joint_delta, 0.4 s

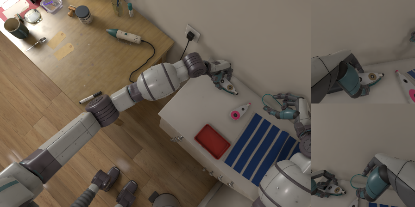R joints 77 39 -19 76 64 -70 26, 928 -359 1005, 8 58 -81, 99 -13 1, 28, tips 24 24 153, 24 90 155, 9 56 79. L joints 83 4 -40 59 48 -55 33, 954 -157 873, -9 -58 -81, -99 15 1, 27, tips 21 -25 153, 22 -90 154, 9 -54 92. Torso joints 428. Base. Camera 507 -50 1791, 16 12 -98, 58 -81 0

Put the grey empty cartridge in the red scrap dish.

R500500500500500500500485t503538489i504461487m500500500 L507503503516497482513481t501487498i501512498m500500493
